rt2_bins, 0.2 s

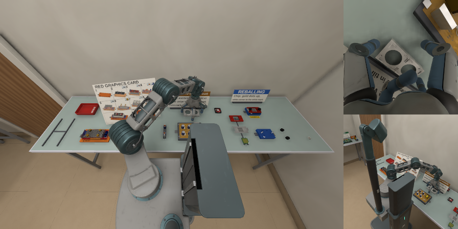R -223 -505 30, 0 0 -100, 100 -4 0, 139, tips 0 -79 157, 77 0 157, 0 79 157, 24 0 99. Base. Head -90 52. Camera -60 88 746, 0 -62 -79, -100 0 0

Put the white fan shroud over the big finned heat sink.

0 128 128 124 128 128 128 34 128 128 128 128 128 128 128 128 128 128 128 128 128 128 128 128 128
